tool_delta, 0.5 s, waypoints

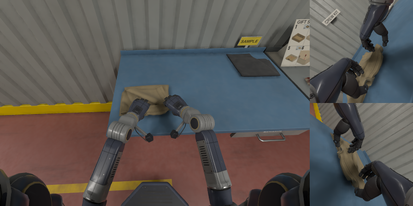R 81 573 401, -2 88 48, -65 -37 67, 34, tips 15 22 124, 21 71 125, 4 71 125, -12 72 121, -27 74 109. L -57 573 381, -2 88 47, -48 41 -78, 34, tips 15 -22 124, 21 -71 125, 4 -72 125, -13 -72 122, -28 -73 109. Base. Head 0 53. Camera 1447, 0 80 61, 100 0 0

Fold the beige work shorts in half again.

R484510470522517504499t500500500i500501500m500500500r500500500l500500500 L486488470477514499501t500500500i500499500m500499500r500500500l500501500 B500500500 E500500
